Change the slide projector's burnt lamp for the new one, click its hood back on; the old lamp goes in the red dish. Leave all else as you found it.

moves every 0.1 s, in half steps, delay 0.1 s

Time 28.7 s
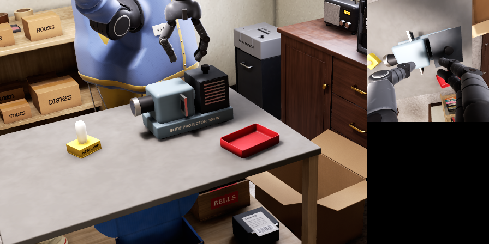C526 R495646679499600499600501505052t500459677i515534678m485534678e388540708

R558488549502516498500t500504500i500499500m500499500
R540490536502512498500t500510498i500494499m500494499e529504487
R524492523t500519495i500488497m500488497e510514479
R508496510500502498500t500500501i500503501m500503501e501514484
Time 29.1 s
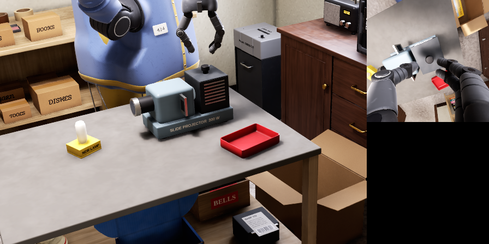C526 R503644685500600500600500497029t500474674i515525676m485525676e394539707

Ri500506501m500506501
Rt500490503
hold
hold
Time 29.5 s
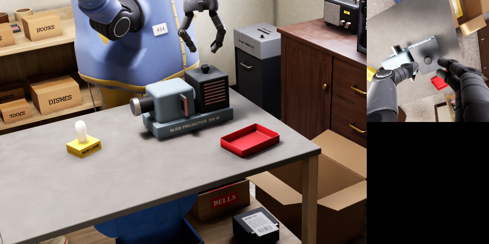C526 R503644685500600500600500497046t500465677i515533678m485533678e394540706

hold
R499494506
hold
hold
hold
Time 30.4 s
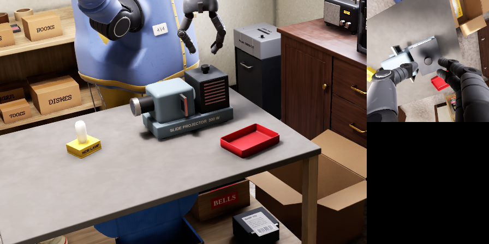C526 R503647685500600500600500497046t500465677i515533678m485533678e394541705

R496542497
R498540498
R500534500
R500526502
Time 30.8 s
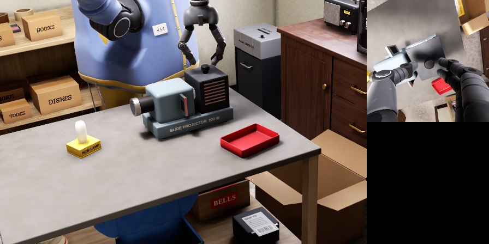C526 R503656684500600500600500497046t500465677i515533678m485533678e395545701

R499520504
R499510504
hold
hold
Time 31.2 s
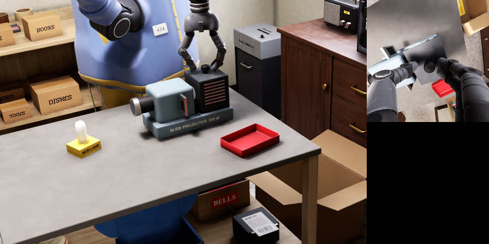C526 R502659684500600500600500497046t500465677i515533678m485533678e395546700

Rt500504500i500496500m500496500
Rt500505500
Ri500496500m500496500
Rt500505500i500496500m500496500
Rt500505500i500496500m500496500
Rt500505500i500496500m500496500
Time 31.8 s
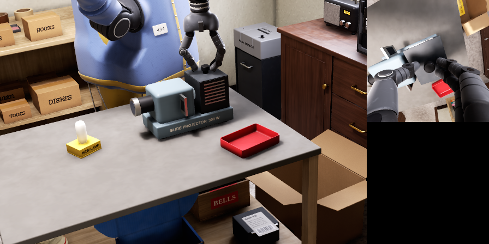C526 R502659684500600500600500497033t500472676i515528678m485528678e395546700

Rt500505500i500496500m500496500
Rt500505500i500496500m500496500
Rt500505500i500496500m500496500
Rt500505500i500496500m500496500
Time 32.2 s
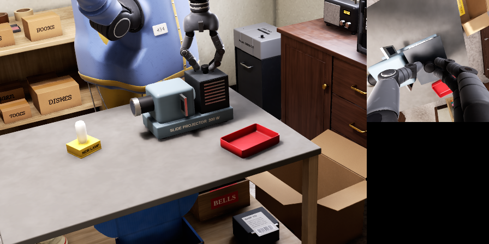C526 R502659684500600500600500497023t500478676i515523678m485523678e395546700

Rt500505500i500496500m500496500
Rt500505500i500496500m500499500
Rt500499500i500496500m500501500
Rt500501500i500499500m500499500
Rt500513495i500491497m500489497
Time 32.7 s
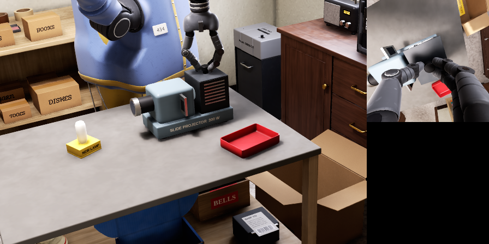C526 R503659684500600500600500497019t500480677i515520678m485522678e395546700

Rt500523489i500485493m500481493
Rt500524488i500483493m500481493
R502490502t500524489m500481493
R502482502t500524489i500484494m500481493
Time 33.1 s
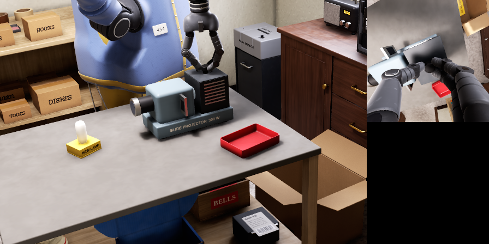C526 R502659684500600500600500497014t500483676i515517677m485520678e395546700

R501474504t500526487i500481493m500478492
R499474504t500527487i500481492m500477491
R498474502t500527486i500480491
R498478502t500530484i500478490m500474489
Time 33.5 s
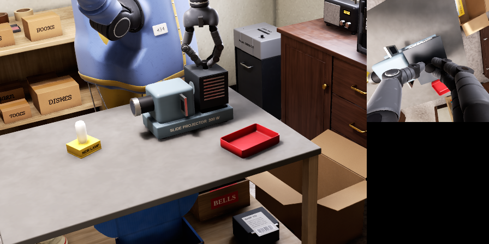C526 R502654684500600500600500497013t500483676i515518677m485520678e394544702

R499486504i500477490
hold
hold
hold
R500474502
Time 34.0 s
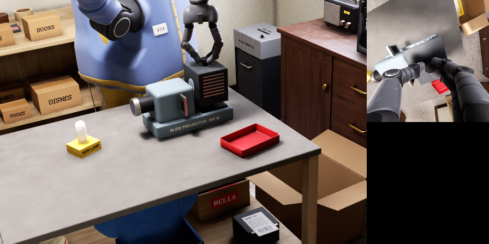C526 R502653684500600500600500497013t500484676i515517677m485520678e394543702

R499450504
R501424506
R500410510
R500412531e497472536
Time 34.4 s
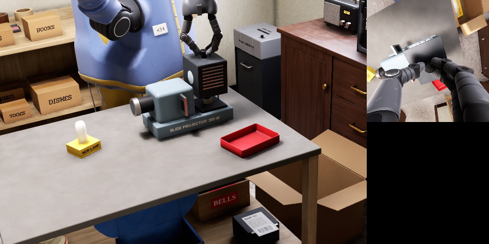C526 R502641685500600500600500497013t500484676i515517677m485520678e393537709

R502426555
R503452580
R504476598
R502490606
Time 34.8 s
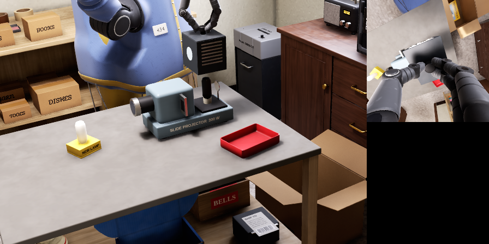C526 R503628698500600499600500497013t500484676i515517677m485520678e391533716

R502498606
R503510604
R504526600e504514478
R503552580e515540440
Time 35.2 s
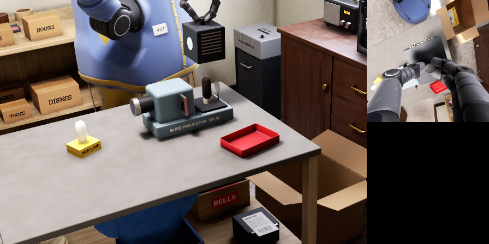C526 R504630723500600499600500497013t500484676i515517677m485520678e391532717

R503576558m500473488e521550429
R502592531e522546437
R501598514
R501600506
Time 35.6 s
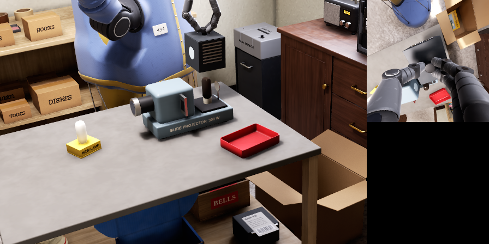C526 R504647730499600499600501497013t500484676i515517677m485520678e398540705

R499596504e524544448
R499578504e523552441
R500558502e519556442
R499540504e512542457
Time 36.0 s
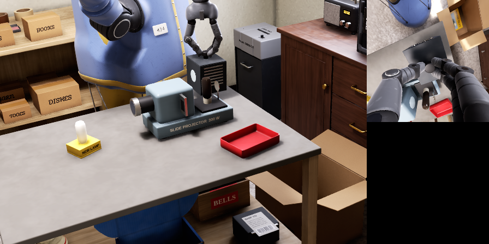C526 R504668731499600500600500497013t500484676i515517677m485520678e405549694

R499526504
R499512504
hold
hold
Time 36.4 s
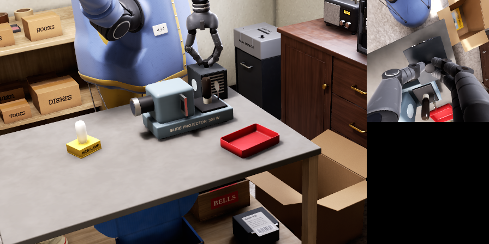C526 R504672731500600500600500497013t500483676i515517677m485520678e406552692

hold
Rt500517492i500487495m500485494
Rt500502500i500499500m500498500
Rt500499500i500501500m500501500
Rt500498500i500503500m500503500
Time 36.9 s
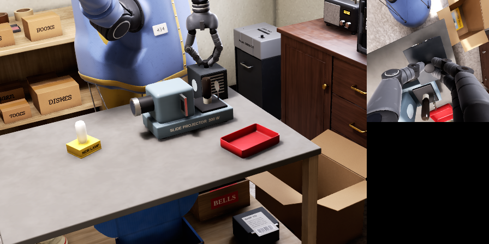C526 R504672731500600500600500497016t500481677i515518677m485521678e406552692

Rt500497499i500504500m500504500
Rt500492500i500508500m500507500
Rt500488500i500511501m500510500
Rt500491500i500508500m500506500
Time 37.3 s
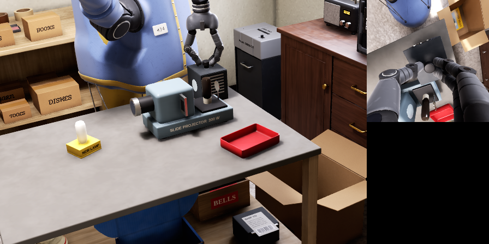C526 R504672731500600500600500497030t500474676i515525678m485528678e406552692

Ri500504500m500501500
Rt500499500
R500488502
R500468502
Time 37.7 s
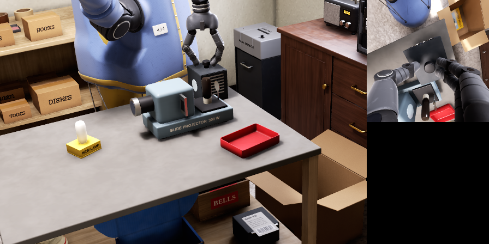C526 R504670731500600500600500497038t500469676i515529678m485529678e406552692

R500446500
R501428494
R501430484500506500500e469490515
R500450469500516500500
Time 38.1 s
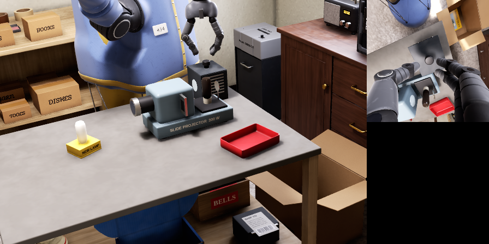C526 R504657728500600500600500494037t500469676i515529678m485529678e400548697

R500474457500524500500
R500488447500530502500
R499494441500534502500
R498496433498536500500
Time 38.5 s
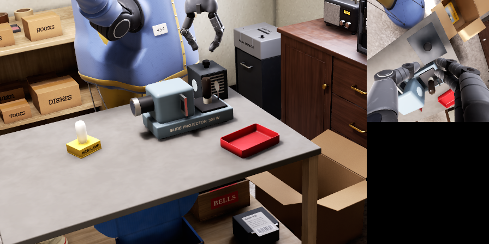C526 R504654715500600501596500470037t500469676i515529678m485529678e396549696

R497496430498536500500e485522481
R496496432498536500500
R498498433498536500500e493508495
R499498431498536500500e494490511
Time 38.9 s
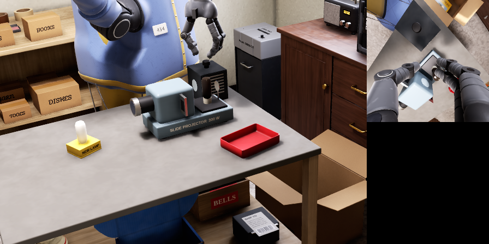C526 R503654701500600501586501448037t500469676i515529678m485529678e394552693

R500496435498532500500e499492508
R499496441498530500500
R499498451498526500500
R498498467498518502500
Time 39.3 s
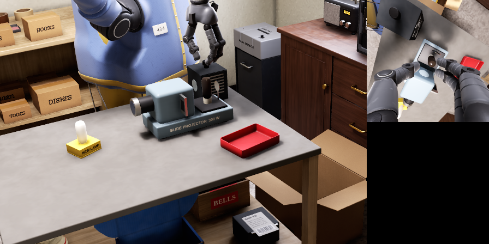C526 R503654687500600501571501430037t500469676i515529678m485529678e393552694

R499496482498510502500
hold
hold
hold
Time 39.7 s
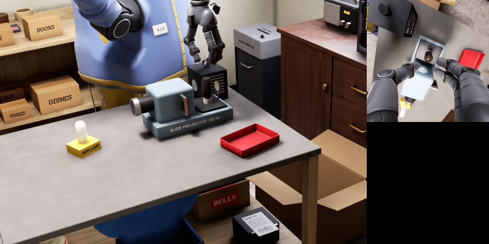C526 R503654684499600501568501427037t500469676i515529678m485529678e394552694

R501514504
R501532504
R501542504
R501544504498500498500
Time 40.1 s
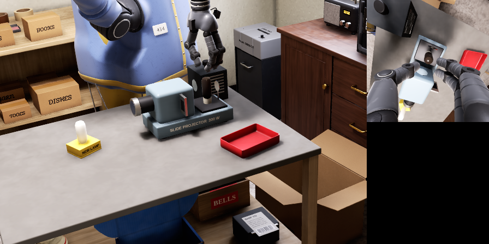C526 R503661685499600500568501427037t500469676i515529678m485529678e395554692

R501542504
R499536504
R500528502500500500500
R502520502
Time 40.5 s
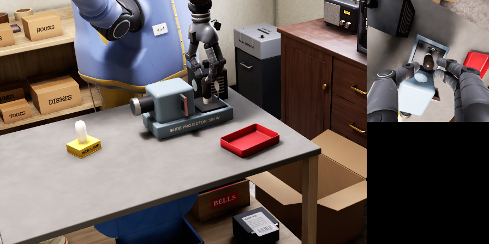C526 R503670685500600500568500427037t500469676i515529678m485529678e396557689

R501510504
hold
hold
hold
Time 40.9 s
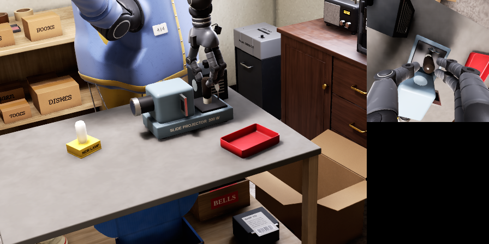C526 R503671685500600500568500427037t500469676i515529678m485529678e396558688

Rt500503500i500497500m500496500
Rt500504500i500496500m500495500
Rt500504500m500495500
Rt500504500i500496500m500495500
Rt500504500i500496500m500495500
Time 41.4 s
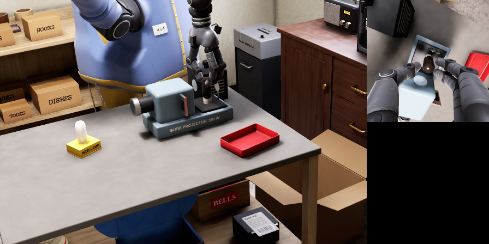C526 R503671685500600500568500427030t500473676i515526678m485524678e396558688

Rt500504500i500496500m500495500
Rt500504501i500496501m500501500
Rt500499500i500496500
Ri500496500
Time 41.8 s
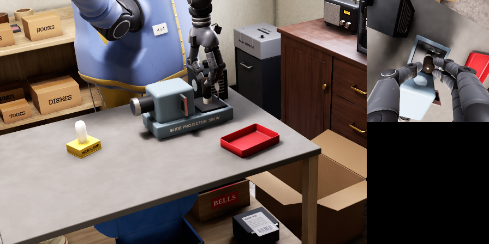C526 R503671685500600500568500427024t500476677i515522678m485523679e396558688

R500498502t500505499i500497499m500495499
Rt500514496i500491497m500489497
Rt500516495i500490496m500488496
R500498502500496500500t500517494i500488496m500487496
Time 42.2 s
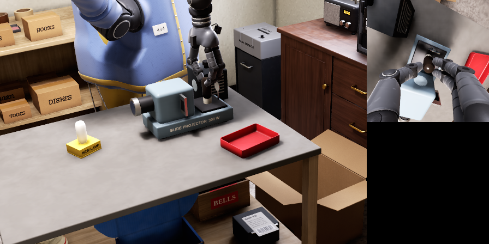C526 R503671685500600500569500427021t500478677i515520678m485522678e396558688

R500496502500472500500t500517493i500487495m500486495e499506496
R500494502498446500500
R500494500498424500500t500520491i500485494m500485494
R500494500500410500500t500523489i500483493m500482493
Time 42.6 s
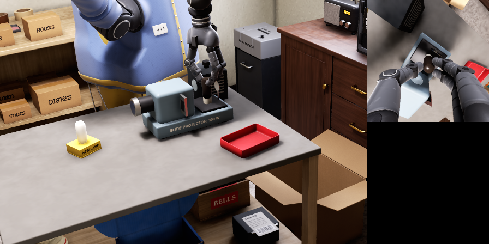C526 R503671685500600500594500465020t500479676i515519677m485521678e396557689

R502494500500404500500t500524489e501492506
R502494500498406500500
R502494502498406500500
R504494503498404500500e502490509
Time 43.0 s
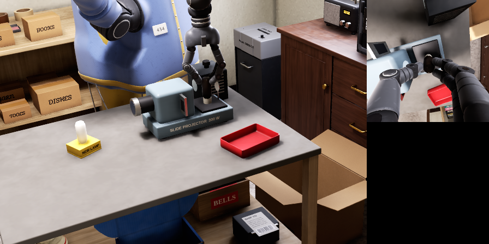C526 R503671684500600500594500535019t500479676i515519677m485521678e396554691

R504494503498404500500
R504494503500406500500
R504492503500404500500
R503492505498404500500e504488511
